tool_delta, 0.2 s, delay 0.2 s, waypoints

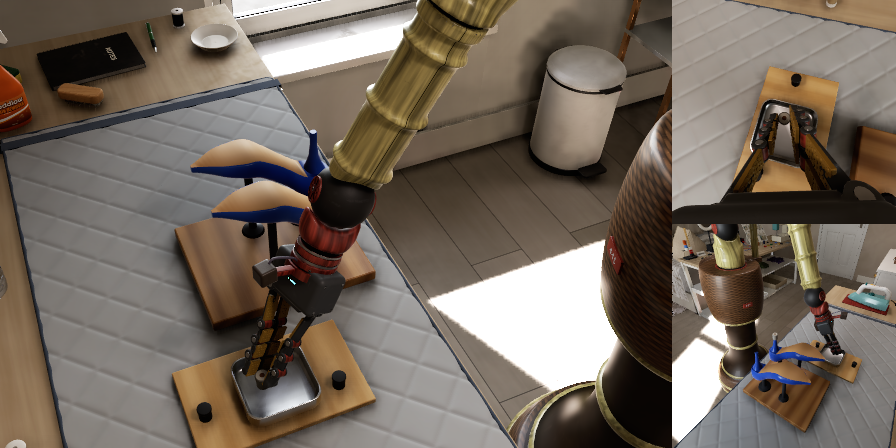R -92 915 650, -37 87 -33, -65 1 76, 18. Camera 988, 0 70 72, 100 -1 0

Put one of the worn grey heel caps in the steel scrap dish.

R488497521500500500482
